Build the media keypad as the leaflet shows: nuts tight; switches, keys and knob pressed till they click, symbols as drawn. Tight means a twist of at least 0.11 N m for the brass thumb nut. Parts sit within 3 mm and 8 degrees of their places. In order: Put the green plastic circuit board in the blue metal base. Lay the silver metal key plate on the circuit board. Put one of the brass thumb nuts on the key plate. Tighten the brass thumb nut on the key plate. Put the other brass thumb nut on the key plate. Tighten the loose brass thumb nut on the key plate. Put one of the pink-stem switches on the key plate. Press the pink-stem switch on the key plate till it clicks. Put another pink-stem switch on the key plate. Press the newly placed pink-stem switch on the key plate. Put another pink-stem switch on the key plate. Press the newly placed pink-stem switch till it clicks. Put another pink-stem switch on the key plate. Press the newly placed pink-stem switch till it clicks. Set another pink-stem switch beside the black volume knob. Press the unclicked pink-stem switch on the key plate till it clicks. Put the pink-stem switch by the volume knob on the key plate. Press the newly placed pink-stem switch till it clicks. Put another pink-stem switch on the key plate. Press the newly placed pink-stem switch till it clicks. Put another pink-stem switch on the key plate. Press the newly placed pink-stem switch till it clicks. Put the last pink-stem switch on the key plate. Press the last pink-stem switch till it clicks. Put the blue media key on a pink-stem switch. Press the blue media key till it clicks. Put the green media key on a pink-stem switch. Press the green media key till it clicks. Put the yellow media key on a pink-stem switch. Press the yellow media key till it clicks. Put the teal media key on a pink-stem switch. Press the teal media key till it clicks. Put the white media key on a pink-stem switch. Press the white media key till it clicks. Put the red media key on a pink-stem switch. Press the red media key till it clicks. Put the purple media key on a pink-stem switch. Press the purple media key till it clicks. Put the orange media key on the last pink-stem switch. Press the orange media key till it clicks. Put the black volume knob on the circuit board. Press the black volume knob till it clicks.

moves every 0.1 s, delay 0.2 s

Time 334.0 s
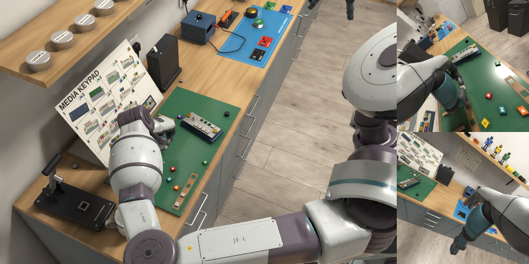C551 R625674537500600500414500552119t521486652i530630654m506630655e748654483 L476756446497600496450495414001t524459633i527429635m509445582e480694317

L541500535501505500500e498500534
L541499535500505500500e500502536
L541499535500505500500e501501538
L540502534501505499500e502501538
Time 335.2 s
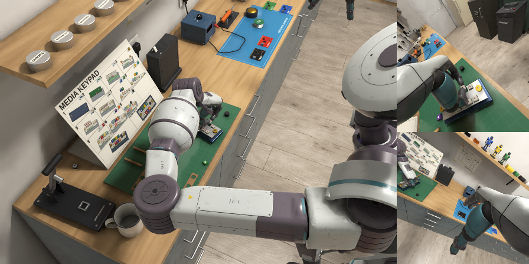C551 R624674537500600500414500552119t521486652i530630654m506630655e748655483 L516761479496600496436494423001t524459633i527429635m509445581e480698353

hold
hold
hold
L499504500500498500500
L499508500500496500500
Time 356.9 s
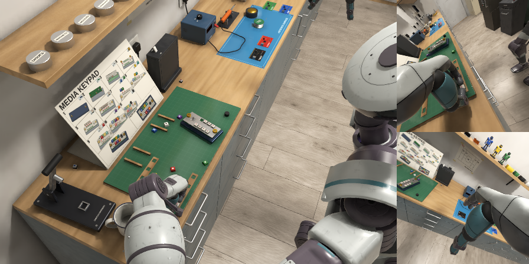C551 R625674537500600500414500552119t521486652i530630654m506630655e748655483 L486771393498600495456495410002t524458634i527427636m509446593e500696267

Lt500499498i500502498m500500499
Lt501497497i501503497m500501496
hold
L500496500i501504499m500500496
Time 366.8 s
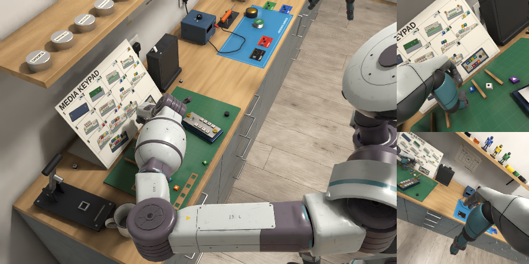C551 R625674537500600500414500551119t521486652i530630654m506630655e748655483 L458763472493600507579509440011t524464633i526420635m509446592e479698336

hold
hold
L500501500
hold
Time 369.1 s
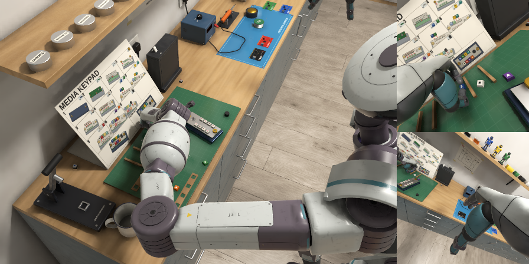C551 R625674537500600500414500552119t521486652i530630654m506630655e748654483 L461772475492600506580509441005t524460633i527425635m509446592e480703341

L500500500t500500499i500501499
Lt501498498i501503498m500500496
hold
L500499500t501495498i501504498m500500496
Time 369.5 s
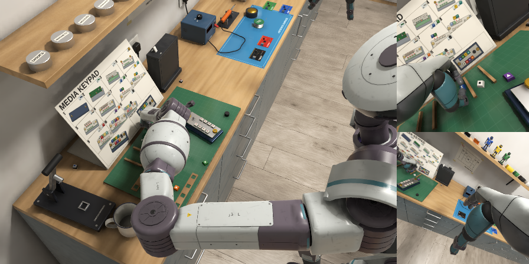C551 R625674537500600500414500552119t521486652i530630654m506630655e748654483 L461771475492600506580509441003t524459634i527427636m509446592e480703341

L500495500m500500496e499494500
L500489500m500500496e498491500
L500479500m500500496e497487499
L501472500m500500496e497485498
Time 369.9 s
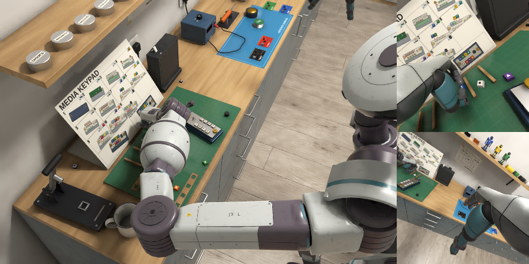C551 R625674537500600500414500552119t521486652i530630654m506630655e748654483 L461771475492600506580509441003t524460633i527427635m509445588e480702341

L510469499e498484498
L522473497500501500500m500499497
L536483495
L548494494499502500500e500500501
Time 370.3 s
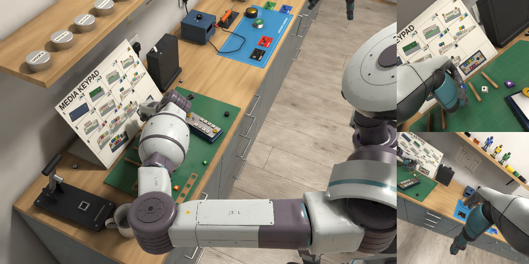C551 R624674537500600500414500552119t521486652i530630654m506630655e748655483 L462760475492600506580510441003t524460633i527427635m509445582e479696340

L554500494499502500500e500501504
L554500493500502500500e500500505
L555500493e501503508
L554500493499502499500e502506512
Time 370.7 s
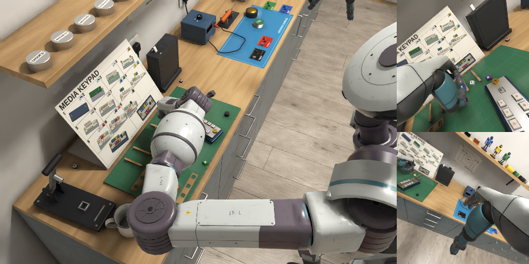C551 R625674537500600500414500552119t521486652i530630654m506630655e748655483 L481756472492599506579510440003t524460633i527427635m509444581e479696340

L553502494499502499500e502506515
L547505494e502506515
L532509496
L516512498
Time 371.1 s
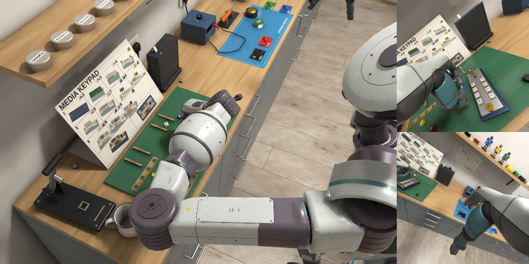C551 R625674537500600500414500552119t521486652i530630654m506630655e748655484 L504756469492599507577510438003t524460633i527427635m509444581e479698344

L505508499
L501503500
hold
hold
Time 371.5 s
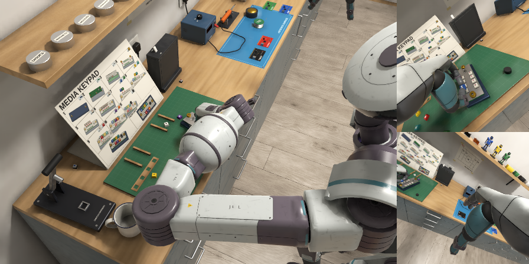C551 R625674537500600500414500552119t521486652i530630654m506630655e748655483 L513759468492599506577510437003t524460633i527427635m509444581e480701347

L500500500500501500500
L500500500
hold
hold
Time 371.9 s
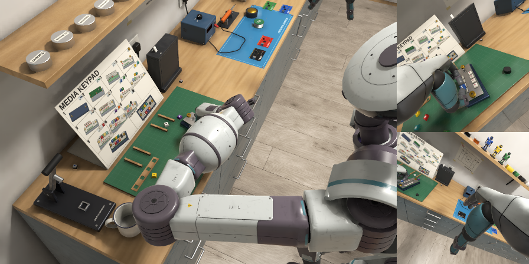C551 R625674537500600500414500552119t521486652i530630654m506630655e748655483 L513759468493600506577510437003t524460633i527427635m509444581e480701347

L500503500500497500500
L500505499500495500500
L500507499
L500506500
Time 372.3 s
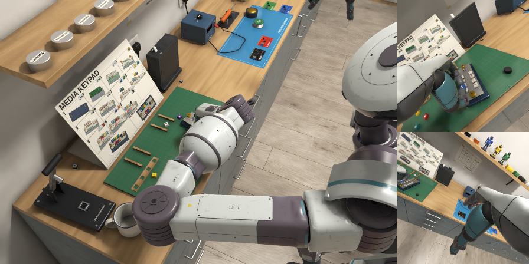C551 R625674537500600500414500552119t521486652i530630654m506630655e748654483 L513760468492600506579510439003t524460633i527427635m509444581e480701347

hold
hold
hold
Lt500498499i500502499
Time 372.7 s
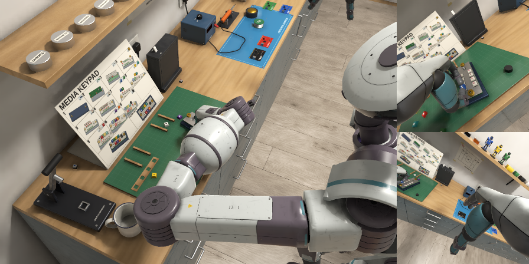C551 R625674537500600500414500552119t521486652i530630654m506630655e748655483 L513762468492600506580510440003t524460633i527427635m509444581e481703348

Lt501500500i500501500
Lt500501500i500499500
hold
Lt500502500i500498500
Lt500502500i500497500m500500501
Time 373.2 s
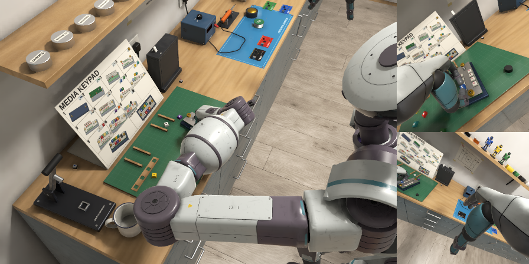C551 R625674537500600500414500552119t521486652i530630654m506630655e748655483 L513762468492600506579510440004t525460634i527427635m509444581e481703348

Lt500505500i499494500m500501506
Lt500503500m500500507
Lt500501500i499496500m500500507
Lm500500506
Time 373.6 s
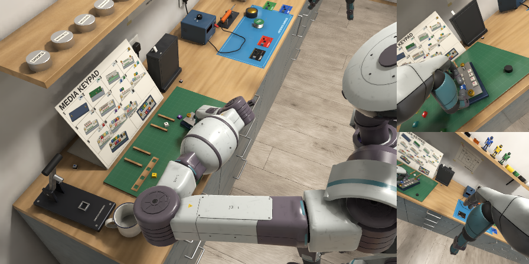C551 R625674537500600500414500552119t521486652i530630654m506630655e748655483 L513762468492600506579510440009t525464633i527422635m509445584e481703348

L500498500m500501505
L501493500e499493502
L504491497499501499500
L510494492498503498500
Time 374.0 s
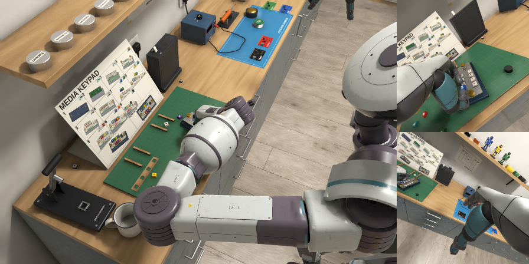C551 R625674537500600500414500552119t521486652i530630654m506630655e748655483 L513761468492600506579510440011t524464633i526420635m509446592e481703348

L511501490498504497500
L507506493498503498500
L502510497
L500511500
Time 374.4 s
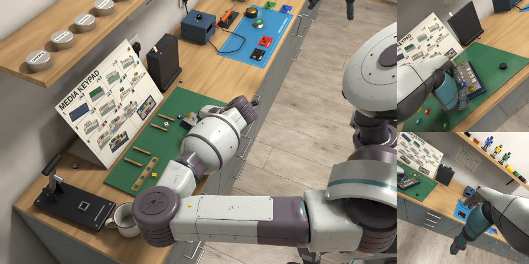C551 R625674537500600500414500551119t521486652i530630654m506630655e748655483 L517760465495600504577506437010t524464633i526420635m509446592e480701346

L500513500
L501515499e501506500
L501515499e501505501
Li499499505e501505501
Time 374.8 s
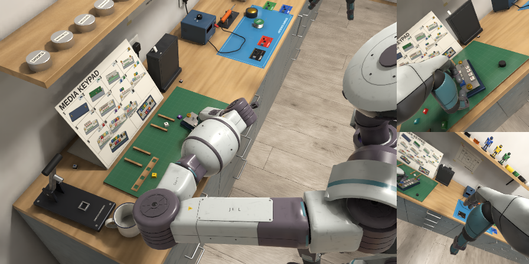C551 R625674537500600500414500552119t521486652i530630654m506630655e748655483 L517762465495600504577507436010t524464633i526421632m509446592e480703346

Li499498506
hold
Li499497507
hold
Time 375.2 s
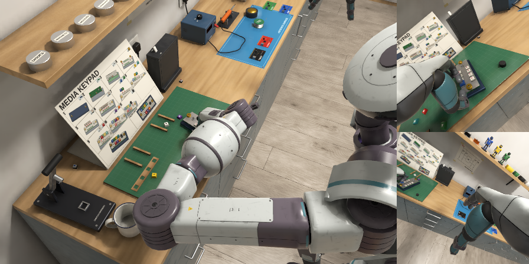C551 R625674536500600500414500551119t521486652i530630654m506630655e748655483 L517762465494600505577508437010t524464633i527421632m509446592e480703346

Li499497507
L501512499i499496507
L501506499
L501498498i498495507
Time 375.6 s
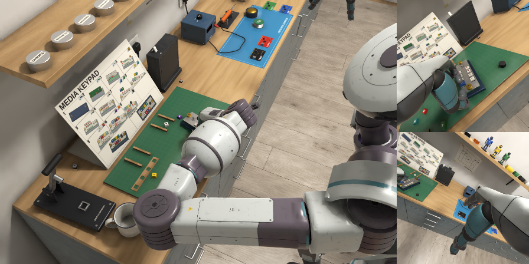C551 R625674536500600500414500552119t521486652i530630654m506630655e748655483 L517762465494600506577508437010t524463633i526421633m509446592e480703346

L500490498498499498500e498490501
L499486494499493499500
L498488485500482500500i500500499
L499494478500474501500i501503496e503506511
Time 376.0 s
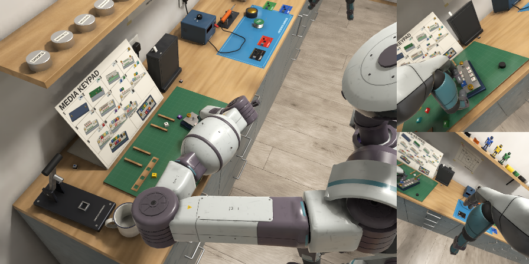C551 R625674537500600500414500552119t521486652i530630654m506630655e748655483 L517759464496600504578506438012t524463633i525417640m509446592e480701346

L499499474499470501500i501503495e503505515
L499500474499468501500e501492520
L499501474499467501500e499477522
L498499474498467502500e499466524
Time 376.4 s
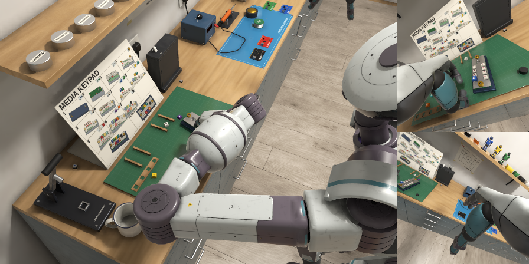C551 R625674537500600500414500552119t521486652i530630654m506630655e748654483 L517756454495600503596506472010t524464633i526420636m509446592e480702349

L498499473498467502500e500454525
L498500473498467502500e502445526
L497500473498467501500e503450520
L497506476498470501500e504466516
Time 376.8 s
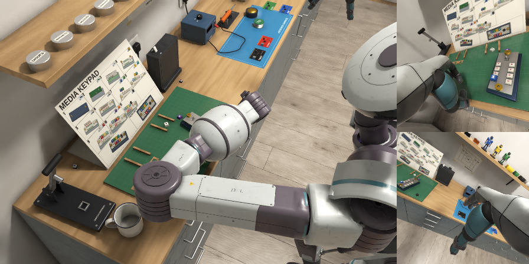C551 R625674537500600500414500552119t521486652i530630654m506630655e748655484 L516757442492600500598508520010t525464633i526420635m509446592e480689357

L498517481497476500500e505478516
L499522487498484500500e506483517
L499520494e505484514
L499513499499498500500e504487511
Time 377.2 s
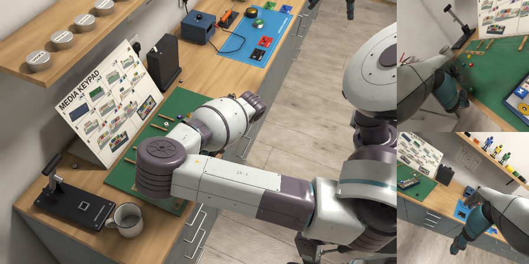C551 R625674537500600500414500552119t521486652i530630654m506630655e748654484 L515762433492600496583509556010t525464633i526420635m509446592e481673364

Le503493507
hold
hold
hold
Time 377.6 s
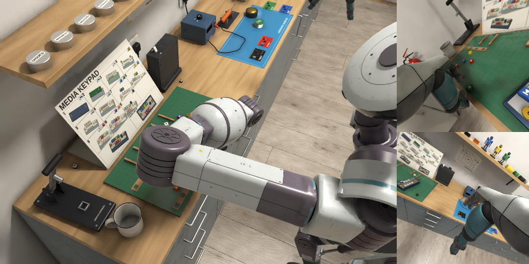C551 R625674537500600500414500552119t521486652i530630654m506630655e748654483 L515766432492600495580510559010t525464633i526420635m509446592e483668369

hold
hold
hold
L496505504500501500500
L492511507500503500500
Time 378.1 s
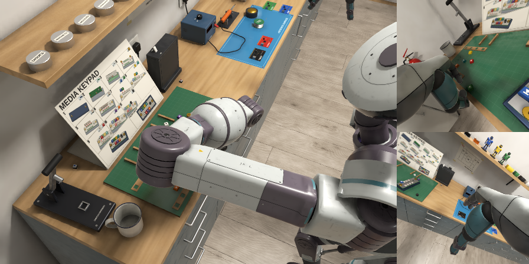C551 R625674537500600500414500552119t521486652i530630654m506630655e748654483 L515766432492600495580510559010t525464633i526420635m509446592e483668368

L493514507
L495513505500502500500
L498508502
hold
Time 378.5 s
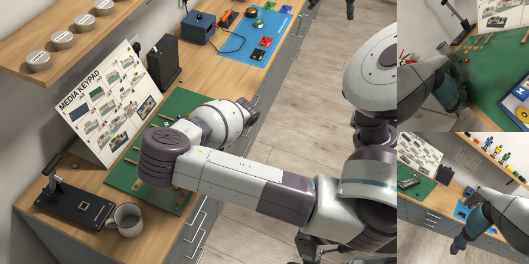C551 R625674537500600500414500552119t521486652i530630654m506630655e748654483 L512770435492600494582510556010t525464633i526420635m509446592e483670369

L500500500
hold
Li500502500
Lt500497500i501505500
hold
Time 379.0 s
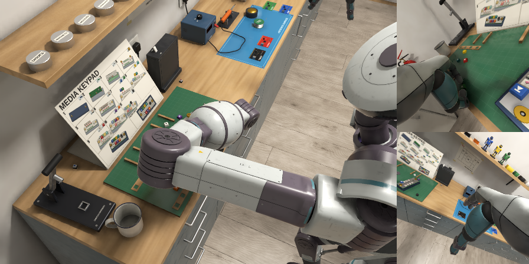C551 R625674537500600500414500552119t521486652i530630654m506630655e748654483 L512772435492600495583510556010t525464633i526420635m509446592e483672370

Lt500497500i501505500
Lt499497500i500505500
Li500505500
Lt500497500i501505500
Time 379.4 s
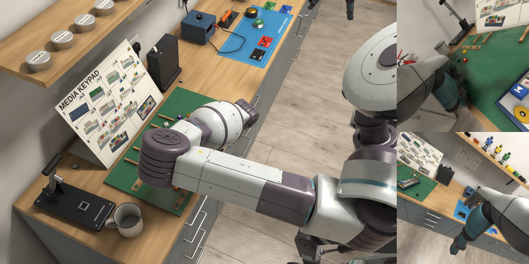C551 R625674537500600500414500552119t521486652i530630654m506630655e748654483 L512772435492600495583510556005t525461634i527425635m509446592e483672370

Lt500500499i500501499
Lt501498498i501503498m500500498
Lt501497498m500501496
Lt501495498i501504498
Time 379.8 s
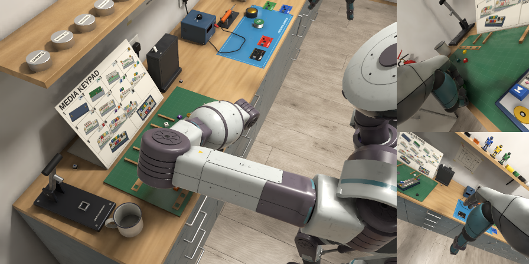C551 R625674537500600500414500552119t521486652i530630654m506630655e748654483 L512772435492600495583510556003t524460634i527428636m509446592e483672370

L500496500m500500496
L500489500m500500496
L500480500m500500496e501478498
L500473501500501500500m500500496e505460502
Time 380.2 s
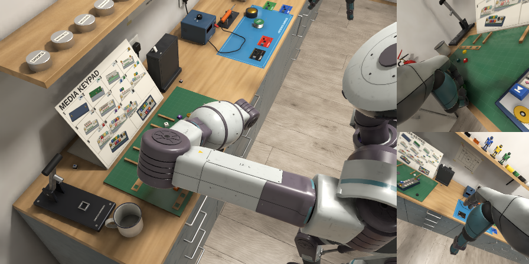C551 R625674537500600500414500552119t521486652i530630654m506630655e748654483 L512771435492600495583510556003t524460633i527428635m509447588e483671370

L500469504500506500500e506458500
L500471506499513500500m500499497e505467496
L500482510499522499500e502476491
L499492513500530499500e502482490
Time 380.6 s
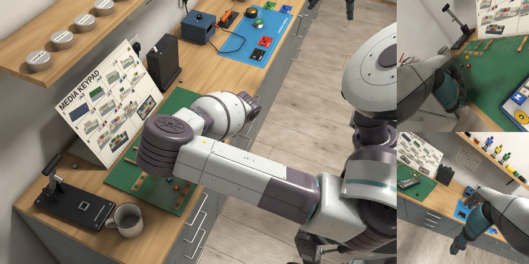C551 R625674537500600500414500552119t521486652i530630654m506630655e748655483 L512761436492600495585510552003t524460633i527428636m509446583e485658370

L500500513500533500500e498490485
L499500514501533500500e496497480
L499501514501533500500
L499499514501533500500
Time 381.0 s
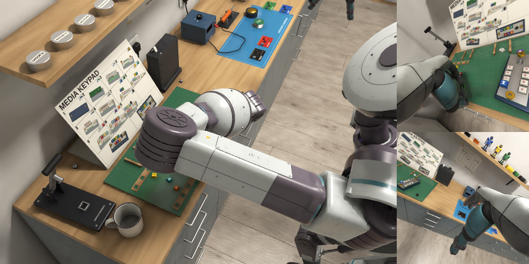C551 R625674537500600500414500552119t521486652i530630654m506630655e748655483 L512756441491600497598510515003t524460633i527428636m509445581e486650366

L500501514501533499500e496494472
L499500514502533499500e498492471
L499500514502533499500e497493468
L499500514501533499500e497497469
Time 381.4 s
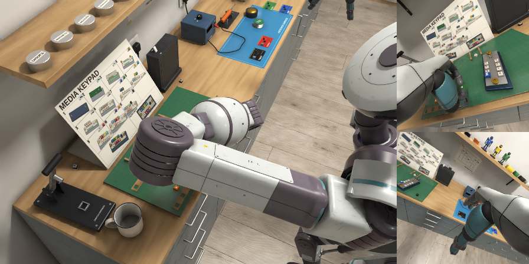C551 R625674537500600500414500551119t521486652i530630654m506630655e748654483 L512756447490600501594509467003t524460633i527428636m509445581e484648356

L498500514501533499500e498497471
L498501514501533499500e499497475
L498500514502533499500e501494480
L498500515502534498500e503489487
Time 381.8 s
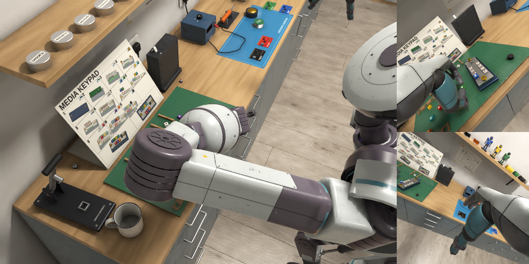C551 R625674537500600500414500552119t521486652i530630654m506630655e748655483 L511756454492600505567509426003t524460633i527428636m509445581e483644345

L498500515501534498500e506482498
L498500515501533499500e512472515
L498500516501533499500e518465531
L499500516500533498500
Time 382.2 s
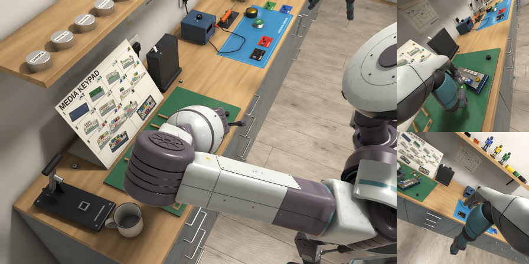C551 R625674537500600500414500552119t521486652i530630654m506630655e748655483 L511756460497600509524509403003t524460633i527428636m509445581e485638342

L498499516500532499500
L498500516500532499500e520484547
L498502515500532499500e509502536
L498506511499529499500e500515526
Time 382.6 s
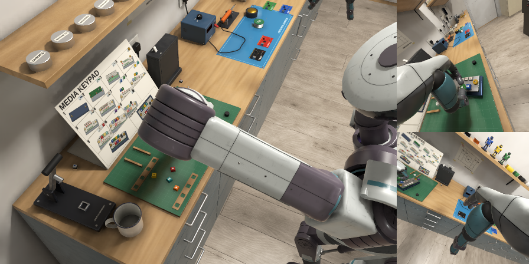C551 R625674537500600500414500552119t521486652i530630654m506630655e748654484 L511756467501600510475510404003t524460633i527428636m509445581e495623359

L498510508499519499500e495520517
L498512504499510499500e493519508
L500508502
hold
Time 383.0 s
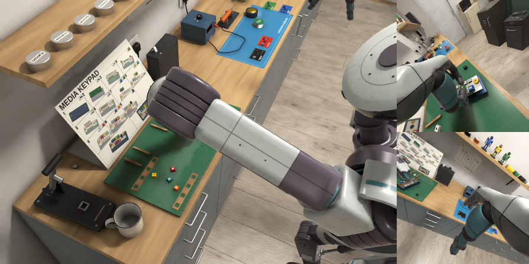C551 R624674537500600500414500552119t521486652i530630654m506630655e748655483 L510758472505600508440510421003t524460633i527428636m509445581e496627370

hold
hold
hold
hold
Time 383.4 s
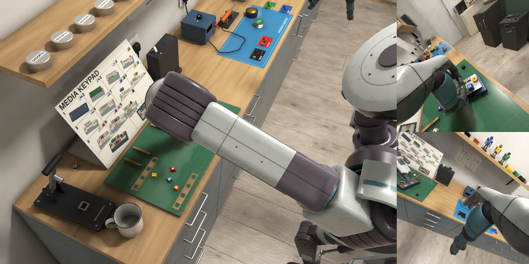C551 R625674537500600500414500552119t521486652i530630654m506630655e748655483 L511760473506600508437510423003t524460633i527428636m509445581e495630371

hold
hold
L499503499500498500500
L499506499500497501500e495506494
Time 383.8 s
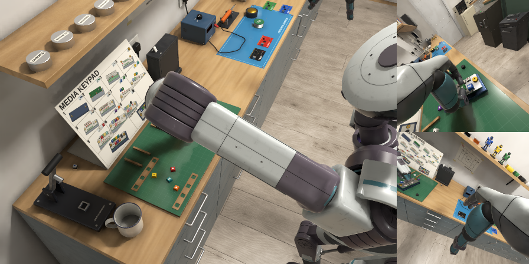C551 R625674537500600500414500552119t521486652i530630654m506630655e748655483 L510760473506600508437510423003t524460633i527428636m509445581e495630371

L499507499
L500506500501499500500
hold
hold
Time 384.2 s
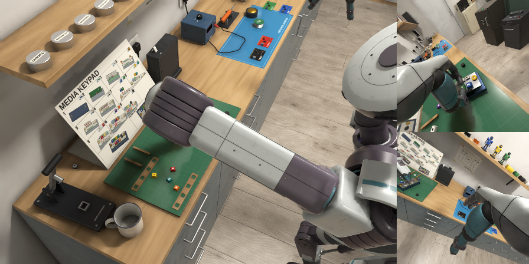C551 R625674537500600500414500552119t521486652i530630654m506630655e748655483 L510762472505600508439509421003t524460633i527428636m509445581e493632370

L500500500
hold
Lt501497499i500503499
Lt500499500i500501500
Lt500501500i500499500
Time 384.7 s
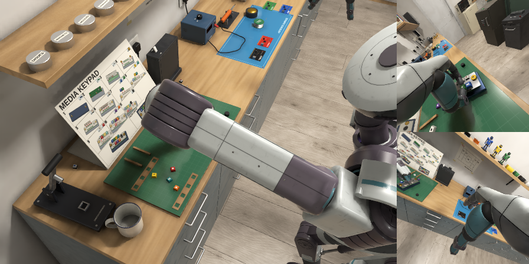C551 R625674537500600500414500552119t521486652i530630654m506630655e748655483 L510762472505599508440510421003t524460633i527428636m509445581e493633369

hold
Lt500502500i500498500
Lt500502500
Lt500504500i499494500m500500505
